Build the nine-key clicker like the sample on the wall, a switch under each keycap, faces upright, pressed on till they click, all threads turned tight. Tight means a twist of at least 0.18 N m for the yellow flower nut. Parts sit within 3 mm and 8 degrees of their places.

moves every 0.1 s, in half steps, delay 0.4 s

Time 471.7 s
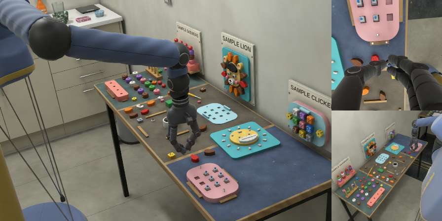C527 R496710586499600501402500480001t500488677i515512679m485511678e405581543

R521500440497528497500e520502511
R511500468498514499500e520504511
R503498490498506499500t500507497i500492497m500495498
Rt500506498i500493498m500496499
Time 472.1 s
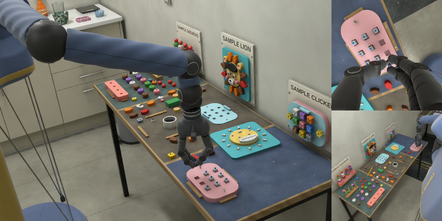C527 R504710562499600501402499517001t500488677i515512679m485511678e405582543

hold
Rt500506497i500493497
hold
hold
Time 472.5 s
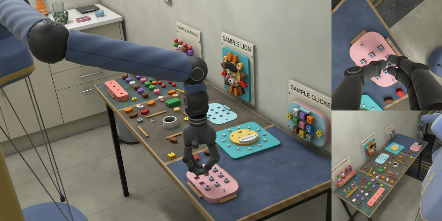C527 R507711556500600501404500528001t500488677i515512679m485511678e406582543

hold
R497496503
hold
hold
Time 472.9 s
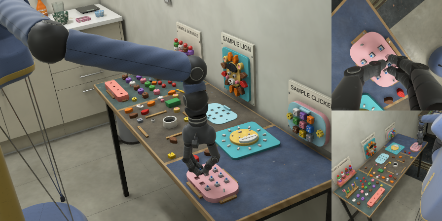C527 R506711556500600500404500528001t500488677i515512679m485511678e406582543

R499514502500504500500
R499530502500510500500
R497536500500510500500
R498534499500506500500t500508497
R499526502i500492497m500495498
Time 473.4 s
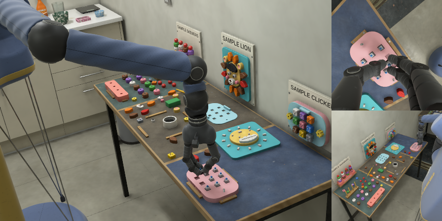C527 R507711556500600500404500528001t500488677i515512679m485511678e406582543

R496514502
R497508500
R496506499
hold
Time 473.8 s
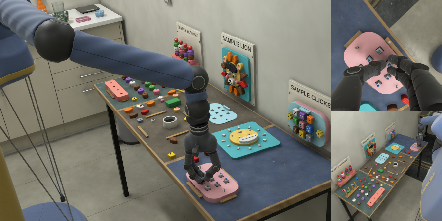C527 R507720556500600500406500534001t500488677i515512679m485511678e409582545

Rt500509496
Rm500494497
hold
Rt500506498i500494498m500496498
